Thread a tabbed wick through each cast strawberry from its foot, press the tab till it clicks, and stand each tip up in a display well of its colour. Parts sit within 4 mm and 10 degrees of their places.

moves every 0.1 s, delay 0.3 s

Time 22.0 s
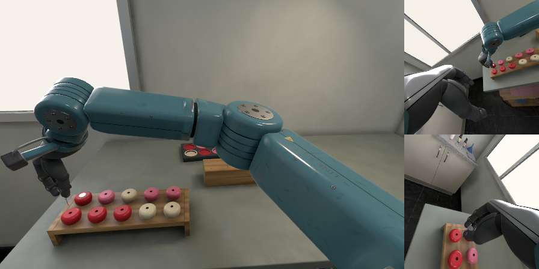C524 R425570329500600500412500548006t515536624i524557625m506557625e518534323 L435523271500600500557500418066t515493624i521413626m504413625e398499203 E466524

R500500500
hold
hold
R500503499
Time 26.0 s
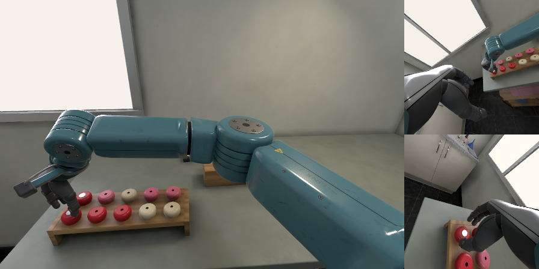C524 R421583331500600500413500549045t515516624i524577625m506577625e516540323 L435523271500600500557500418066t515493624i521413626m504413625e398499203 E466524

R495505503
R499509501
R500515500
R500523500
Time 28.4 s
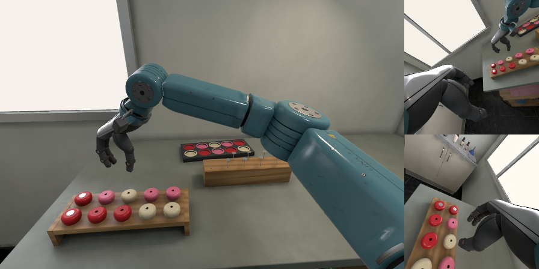C524 R451566349500600500408500539045t516516625i524577625m506577625e540536331 L435523271500600500557500418066t515493624i521413626m504413625e398499203 E466524

R547500521500494500500e537504497
R548500521500494500500
R548499521500494499500
R548500521500495499500
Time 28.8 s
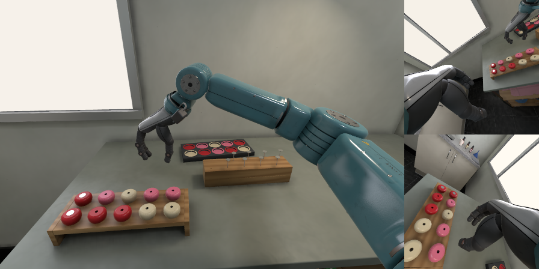C524 R472566359500600500405500530045t516516625i524577625m506577625e558539332 L435523271500600500557500418066t515493624i521413626m504413625e398499203 E466524

R548500521500496499500
R548500521500496500500
R547501520499496500500
R546503520499497499500e516499494
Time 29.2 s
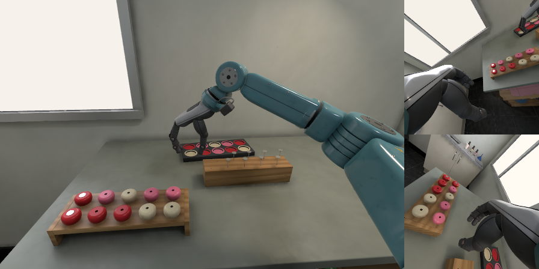C524 R493565368500600500403500522045t516516625i524577625m506577625e572541330 L435523271500600500557500418066t515493624i521413626m504413625e398499203 E466524

R542506518500497499500
R530510513
R518512508500499500500
R508509504
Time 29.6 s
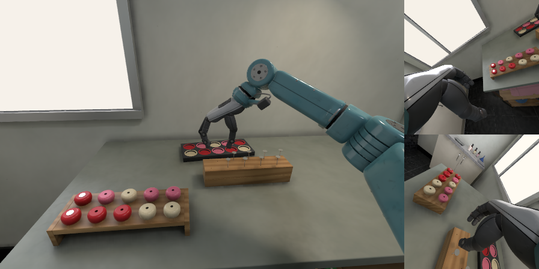C524 R513566377500600500401500517045t516516625i524577625m506577625e581542327 L435523271500600500557500418066t515493624i521413626m504413625e398498203 E466524

hold
hold
hold
R499508500t499506500i500494500m500494500
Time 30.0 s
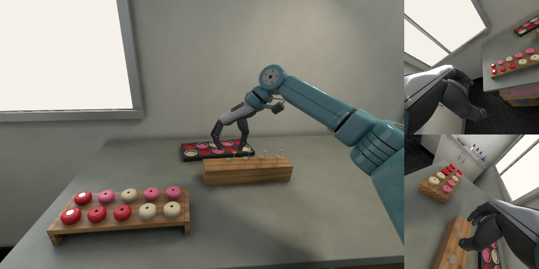C524 R520569380499600500401500515045t516516625i524577625m506577625e584544326 L436523271500600500557500418066t515493624i521413626m504413625e398499203 E466524

R499517500t499512500i500489500m500489500
R499524500t500512500i500488500m500488500
R499526500t500512500i500487500m500488500
R500523500t500506500i500497500m500495500
R500517500t500502499i499498499
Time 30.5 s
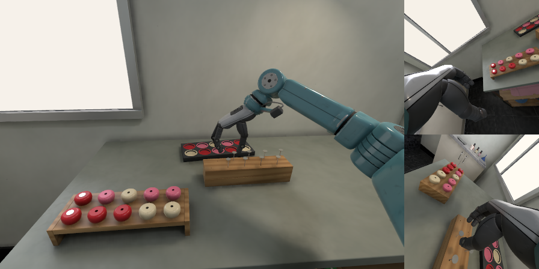C524 R520573380500600500401500516035t515521625i524571626m506572625e585545326 L436523271500600500557500418066t515493624i521413626m504413625e398499203 E466524

R500510500t500501500i500497500m500498500
R500505500i500499500m500499500
R500502500t500502500i500499500
Ri500497500m500498500
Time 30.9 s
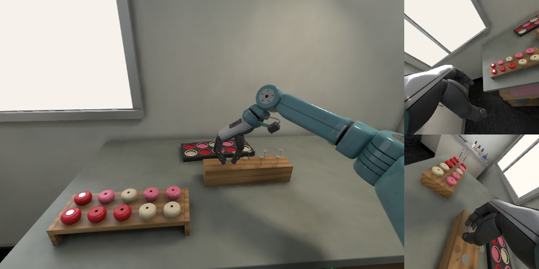C524 R520583380500600500401500516015t515531625i524562625m506562625e586549325 L436523271500600500557500418066t515493624i521413626m504413625e398499203 E466524

Rt500502500i500499500m500499500
Rt500503499i500499499m500498499
Rt500501500i500499500m500499500
Rt500502500i500498500m500498500
